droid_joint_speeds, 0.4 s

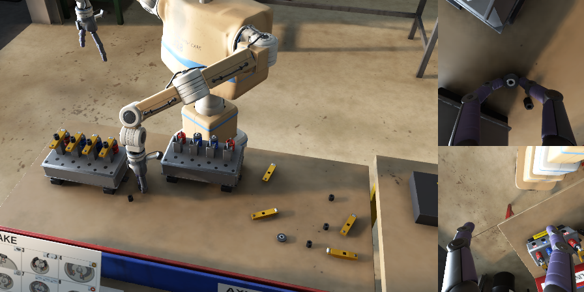R joints 143 43 -116 119 -83 37 69, 324 -307 299, 0 0 -100, 0 100 0, 126, tips 0 -74 146, 0 74 147. L joints 91 -3 -130 48 -58 25 36, 491 149 15, 0 0 -100, 38 93 1, 26, tips 0 21 146, 0 -21 146. Torso joints 505. Base. Camera 1024 1033 1142, -53 -50 -68, -70 72 1

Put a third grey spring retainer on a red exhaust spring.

[0.00, 0.00, 0.00, 0.01, 0.00, 0.00, 0.01, 0.00, 0.000, 0.000, 0.000, 0.000, 0.000, 0.000, 0.14, 0.08, 0.10, 0.21, -0.09, -0.05, 0.04, 0.92, 0.000, -0.012, -0.005, 0.000, 0.015, -0.006, 0.000, 0.000, 0.000, 0.000]
